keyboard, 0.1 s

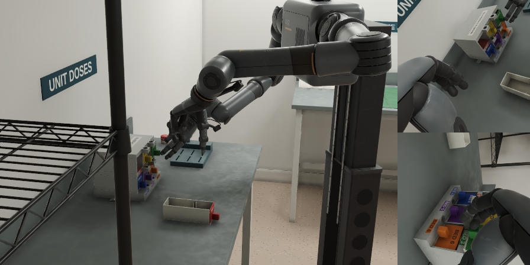R -105 659 1794, -67 72 14, -21 -1 -98, 72, tips 17 2 123, 28 90 124, 6 91 125, -13 40 67. L -22 461 1326, 0 100 -1, 73 -1 -68, 72, tips 17 -2 124, 28 -91 125, 6 -91 124, -13 -40 66. Base. Camera 771, 0 31 95, 100 0 0

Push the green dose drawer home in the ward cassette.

R> a1
